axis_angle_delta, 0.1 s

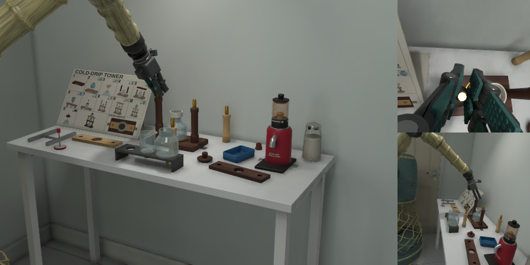R 863 48 204, 51 16 -84, 32 -95 1, 12. Camera 122 -1739 631, 43 85 -30, 89 -45 0

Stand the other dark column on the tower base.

position: 0.0 0.0 -1.0; rotation: 0.97 -0.25 -0.02 0.5; gripper: 0.0
